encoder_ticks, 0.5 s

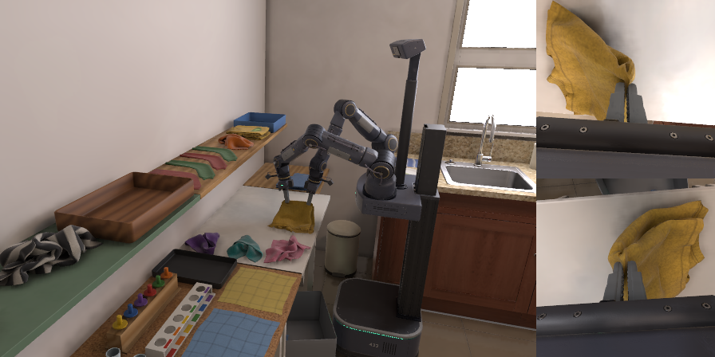R joints -46 66 -13 99 -25 22 60, 417 70 854, 17 1 -99, -4 100 0, 5. L joints -2 69 16 70 -38 62 -143, 537 75 854, -17 0 -99, 3 -100 0, 3. Torso joints 591. Base. Camera 70 2009 1670, 27 -90 -33, -96 -29 1
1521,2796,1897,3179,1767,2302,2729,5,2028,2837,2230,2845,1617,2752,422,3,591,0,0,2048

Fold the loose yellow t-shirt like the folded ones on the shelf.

1574,2849,1844,3234,1738,2167,2709,0,1973,2956,2224,2749,1612,2734,458,0,591,0,0,2048
